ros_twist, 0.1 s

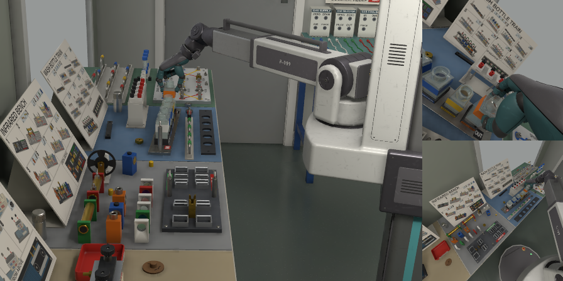R 690 -354 119, 1 0 -100, 98 22 1, 35, tips 16 22 122, 23 73 123, 8 71 124, -8 28 65, -17 31 56. Base. Camera -21 1790 849, 23 -90 -38, -96 -26 3

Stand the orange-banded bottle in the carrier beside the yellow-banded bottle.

twist: {linear: {x: 0.001, y: -0.008, z: -0.021}, angular: {x: -0.06, y: -0.03, z: 0.09}}
gripper: {position: 0.020}
thumb: {thumb_x: 0.000, thumb_y: 0.000, thumb_z: 0.000}
index: {index_x: 0.000, index_y: 0.000, index_z: 0.000}
middle: {middle_x: 0.000, middle_y: 0.000, middle_z: 0.000}
ring: {ring_x: 0.000, ring_y: 0.000, ring_z: 0.000}
little: {little_x: 0.000, little_y: 0.000, little_z: 0.000}
cmd_vel: {linear: {x: 0.000, y: 0.000}, angular: {z: 0.00}}
